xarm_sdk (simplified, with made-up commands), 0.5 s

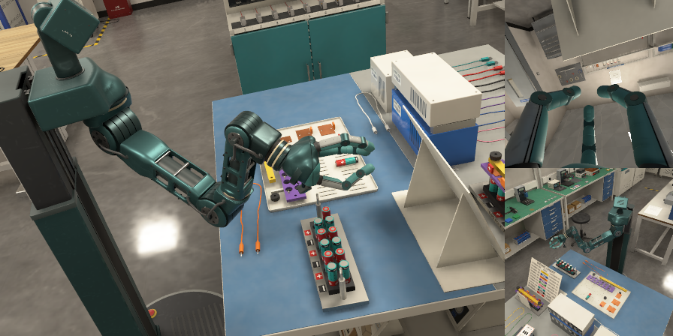R 551 -450 341, 95 -30 -7, 26 64 72, 31, tips 0 -24 153, 21 12 153, -21 12 153. Base. Camera 202 -1139 880, 15 81 -57, 94 -29 -18
arm.set_servo_cartesian([550.8, -450.4, 341.1, 95.8, 43.5, 76.7])
arm.set_gripper_position(179)
arm.move_thumb(0.0, -23.5, 152.8)
arm.move_index(20.8, 12.0, 152.6)
arm.move_middle(-20.9, 12.0, 152.7)
base.move(0.0, 0.0, 0.0)

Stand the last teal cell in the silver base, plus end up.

arm.set_servo_cartesian([603.6, -410.5, 319.2, 114.1, 49.0, 98.1])
arm.set_gripper_position(181)
arm.move_thumb(0.0, -24.2, 153.1)
arm.move_index(21.0, 12.4, 152.7)
arm.move_middle(-20.6, 12.3, 152.7)
